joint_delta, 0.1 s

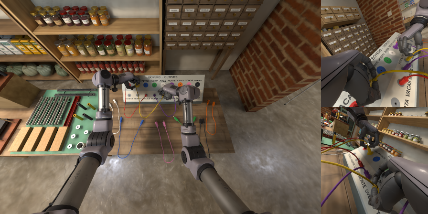R joints 33 -12 80 36 -77 -38, 626 -15 908, 5 40 -91, 64 69 34, 0, tips 15 34 108, 22 54 108, 5 43 72, -11 40 64, -27 37 58. L joints 45 6 68 55 -80 -39, 681 159 956, 6 -41 -91, -66 67 -35, 1, tips 16 -32 108, 22 -53 106, 5 -43 72, -11 -40 64, -27 -37 57. Torso joints 445. Base. Head 0 63. Camera 222 0 1538, 45 0 -89, 0 -100 0

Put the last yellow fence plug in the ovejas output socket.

R512505470506516490500t502516492i499487492m500500497r500500497l500500498 L515497457498516478499t503479489i499513493m500500497r500500497l500500498 T499 B500500500
